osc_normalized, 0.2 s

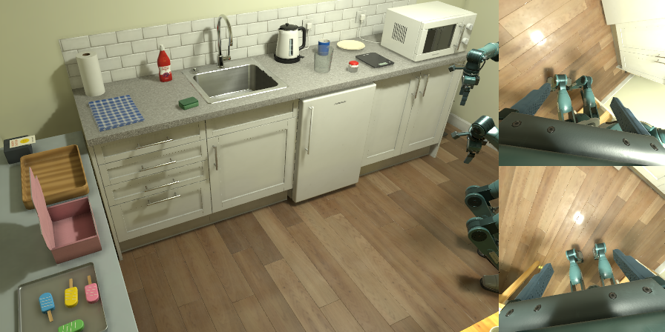R 416 -19 1063, 0 0 -100, 0 -100 0, 110. L 382 330 988, -1 -52 -85, 1 -85 52, 110. Base. Camera 734 2078 2000, 29 -76 -59, -94 -35 0

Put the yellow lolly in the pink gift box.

[0.000, 0.000, 0.000, 0.000, 0.000, 0.000, -1.00, 0.099, -0.111, -0.006, 0.089, 0.017, -0.049, -1.00, 0.000, 0.000, 0.000]
